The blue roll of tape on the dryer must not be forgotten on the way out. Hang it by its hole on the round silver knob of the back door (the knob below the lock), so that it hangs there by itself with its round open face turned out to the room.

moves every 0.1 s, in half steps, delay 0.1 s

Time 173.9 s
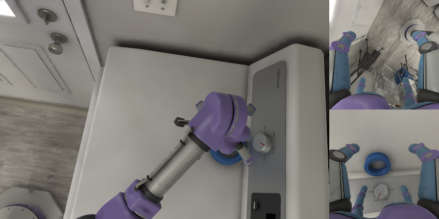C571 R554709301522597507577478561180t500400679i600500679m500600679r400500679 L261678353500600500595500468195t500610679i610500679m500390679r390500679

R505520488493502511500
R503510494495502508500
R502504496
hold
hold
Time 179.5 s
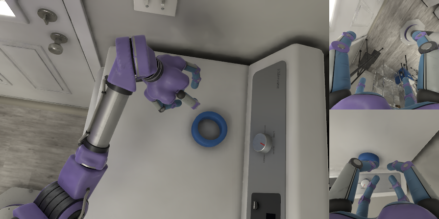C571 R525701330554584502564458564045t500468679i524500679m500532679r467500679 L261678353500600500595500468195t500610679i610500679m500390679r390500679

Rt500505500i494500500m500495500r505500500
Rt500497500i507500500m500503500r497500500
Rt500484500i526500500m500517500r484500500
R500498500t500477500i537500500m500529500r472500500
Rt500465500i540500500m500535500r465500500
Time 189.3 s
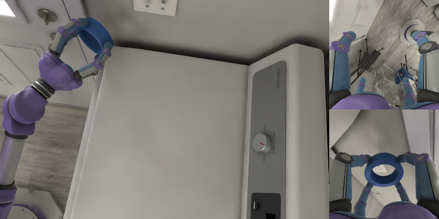C571 R456690367561492579467407516102t500439678i561500678m500560679r440500679 L261678353500600500595500468195t500610679i610500679m500390679r390500679

R430526507513468483500
R444526503508476486500
R460522503506482490500
R469520502505486492500
R472522503503486494500
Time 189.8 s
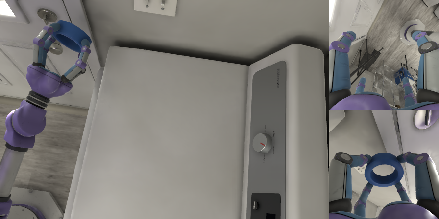C571 R439695368540477589453412499102t500439678i561501678m500560679r440500679 L261678353500600500595500468195t500610679i610500679m500390679r390500679

R469522502503486494500
R475518501504490495500
R484514500502494496500
R488514500501494497500
R488516500499494498500t499516496i469507491r536508488
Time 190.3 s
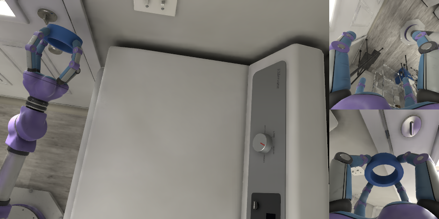C571 R433699368532474591450414493102t500439678i561501678m500560679r440500679 L261678353500600500595500468195t500610679i610500679m500390679r390500679

R487514501499494498500
R487512501499494498500
R488512500499494498500
R488512500501494497500
R488512500501496497500
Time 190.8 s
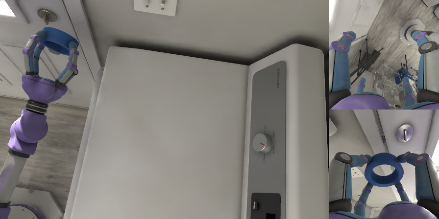C571 R430703368528473592449415491102t500439678i561501678m500561679r440501678 L261678353500600500595500468195t500610679i610500679m500390679r390500679

R488512500501496497500
R488512500501496497500
R488512500501496497500
R484518500500494496500
R468546498498488492500
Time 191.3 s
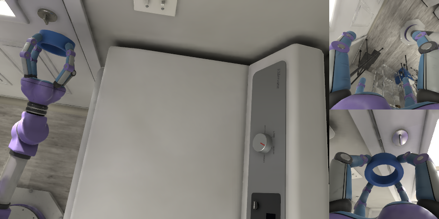C571 R426706369523472593447416488102t500439678i561501678m500561679r440501678 L261678353500600500595500468195t500610679i610500679m500390679r390500679

R454578497494484490500
R452598498491484489500t499515497i470507492m499463488
R459602501490486487500
R468606505486490485500
R474606511485492483500
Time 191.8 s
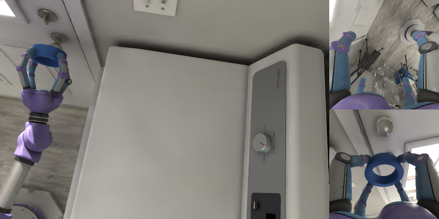C571 R415728368510477597440421487102t500439678i561501679m500561679r440501678 L261678353500600500595500468195t500610679i610500679m500390679r390500679

R481596518485492483500
R488582523486494485500
R494554525488498488500
R498530520492498491500
R500510512t499515497i470508492m498463488r536509489
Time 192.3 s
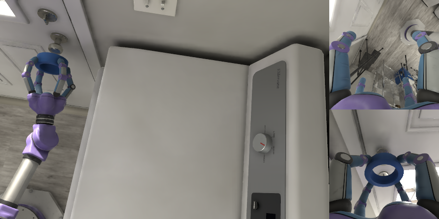C571 R411749374504487599431428493102t500439678i561501679m500561679r440501678 L261678353500600500595500468195t500610679i610500679m500390679r390500679

R499506503497500499500
hold
R500498500
R501498502
R502498511499500498500
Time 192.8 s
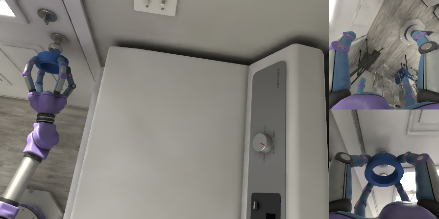C571 R411750375503488599430429494102t500439678i561501679m500561679r440501678 L261678353500600500595500468195t500610679i610500679m500390679r390500679

R502498520
R505496525
R504498526
R503498533t499514497i470509491r537508488
R503500540
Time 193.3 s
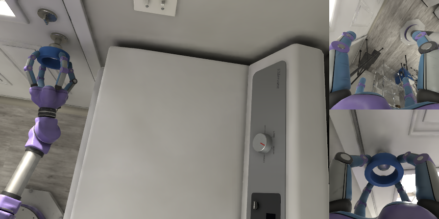C571 R412749380503488599429430494102t500439678i561501679m500561679r440501678 L261677353500600500595500468195t500610679i610500679m500390679r390500679

R503500545
R503500545t499514497i471509492r536508489
R502502538
R502508527
R501512513
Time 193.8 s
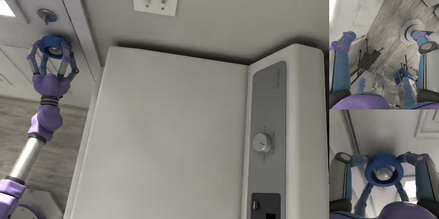C571 R412750391503488599429430494102t500439678i561501679m500561679r440501678 L261678353500600500595500468195t500610679i610500679m500390679r390500679

R500512504
hold
hold
hold
R500502500t500507499i485504497m499480496r519504496
R500502500t500499500i499500500m500499500r501500500
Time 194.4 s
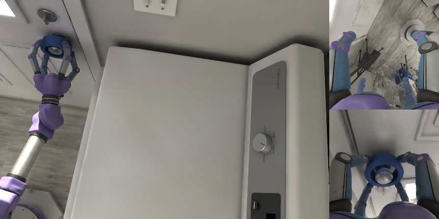C571 R412752392503488599429430494102t500439678i561501679m500561679r440501678 L261678353500600500595500468195t500610679i610500679m500390679r390500679

R500502500t500498500i502500500m500502500r498500500
R500502500t500496500i504500500m500504500r496500500
R500502500t500490500i510500500m500511500r489500500
Rt500478500i524500499m500523499r477500500
R500504500t500477500i527500500m500527499r472499500
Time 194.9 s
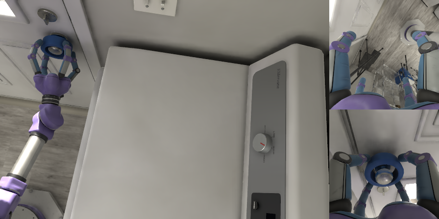C571 R412752392503488599429430494113t500433678i566501679m500566679r435501679 L261678353500600500595500468195t500610679i610500679m500390679r390500679

R501504497t500482501i519499500r480499500
R500502493
R500500484t500496500m500503500
R497502472
R496500461
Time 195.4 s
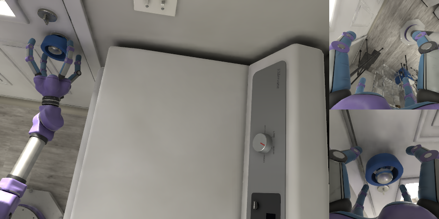C571 R412753390503489599429430494164t500408679i592500679m500592679r408500679 L261678353500600500595500468195t500610679i610500679m500390679r390500679

R496500458
R497500455
R496498442
R495496424
R494494415
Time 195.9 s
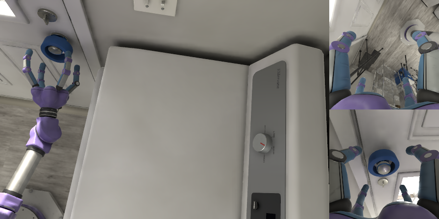C571 R411753378503489599429430494165t500408679i592500679m500592679r408500679 L261678353500600500595500468195t500610679i610500679m500390679r390500679

R494496418502498499500
R496496438
R497498460
R499498482
hold
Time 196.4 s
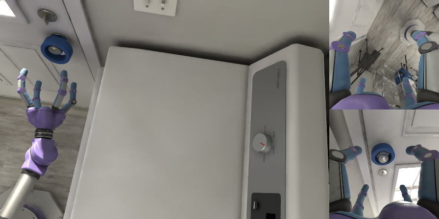C571 R410752360502489599429430494165t500408679i592500679m500592679r408500679 L261678353500600500595500468195t500610679i610500679m500390679r390500679

hold
hold
hold
hold
hold
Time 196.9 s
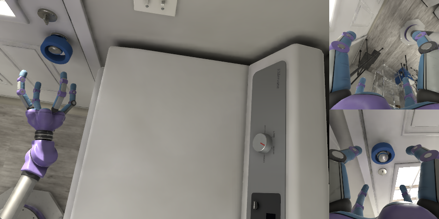C571 R410752360502488599429430493165t500408679i592500679m500592679r408500679 L261678353500600500595500468195t500610679i610500679m500390679r390500679

hold
hold
hold
hold
hold
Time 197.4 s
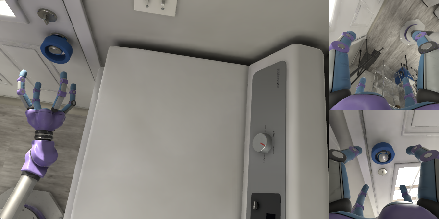C571 R410752360502488599429430493165t500408679i592500679m500592679r408500679 L261678353500600500595500468195t500610679i610500679m500390679r390500679

hold
hold
hold
hold
hold
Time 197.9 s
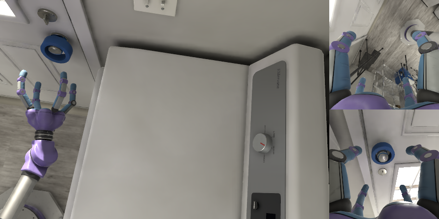C571 R410752360502488599429430493165t500408679i592500679m500592679r408500679 L261678353500600500595500468195t500610679i610500679m500390679r390500679

hold
hold
hold
hold
hold
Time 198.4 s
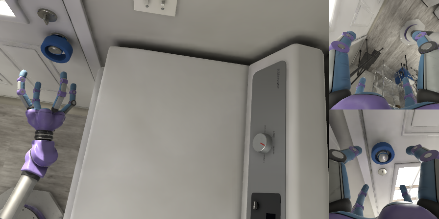C571 R410752360502488599429430493165t500408679i592500679m500592679r408500679 L261678353500600500595500468195t500610679i610500679m500390679r390500679

hold
hold
hold
hold
hold
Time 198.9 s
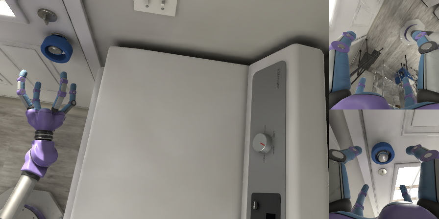C571 R410752360502488599429430493165t500408679i592500679m500592679r408500679 L261678353500600500595500468195t500610679i610500679m500390679r390500679

hold
hold
hold
hold
hold
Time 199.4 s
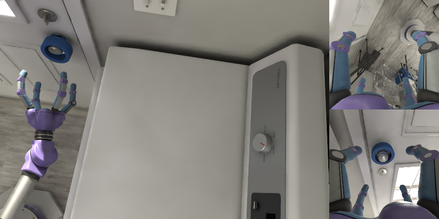C571 R410752360502488599429430493165t500408679i592500679m500592679r408500679 L261678353500600500595500468195t500610679i610500679m500390679r390500679

done
